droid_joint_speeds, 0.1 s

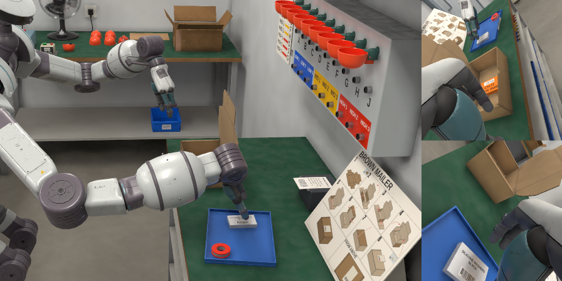R joints 85 48 -40 73 95 -74 -88, 874 -378 71, 40 2 -92, 0 100 2, 77, tips 22 9 153, 30 107 155, 6 107 154. L joints 78 47 -33 117 77 -83 -20, 675 170 172, 15 6 -99, -36 93 0, 27, tips 21 -25 153, 22 -91 155, 8 -54 93. Torso joints 383. Base. Camera 543 -1820 952, 14 90 -41, 99 -14 4

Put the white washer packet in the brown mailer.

[0.00, 0.00, 0.00, -0.01, 0.00, 0.00, -0.01, 0.35, 0.000, 0.000, 0.000, 0.000, 0.000, 0.000, 0.000, 0.000, 0.000, 0.00, 0.00, 0.00, 0.00, 0.00, 0.00, 0.00, 0.77, 0.000, 0.000, 0.000, 0.000, 0.000, 0.000, 0.000, 0.000, 0.000, 0.000, 0.000, 0.000, 0.00]
